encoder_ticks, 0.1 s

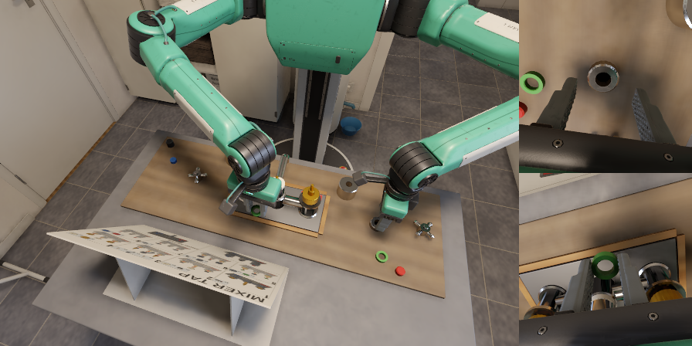R joints 99 15 -107 76 -78 78 63, 668 -31 109, 1 0 -100, -8 -100 0, 27. L joints 95 51 -106 105 -91 77 -41, 573 274 60, 0 0 -100, -100 8 0, 59. Torso joints 659. Base. Camera 993 107 730, -56 -21 -80, -30 95 -4
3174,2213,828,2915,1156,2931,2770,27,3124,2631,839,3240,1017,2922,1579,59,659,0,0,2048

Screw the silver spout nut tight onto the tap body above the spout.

3225,2257,828,2987,1187,2945,2845,0,3125,2631,839,3240,1017,2922,1579,59,659,0,0,2048
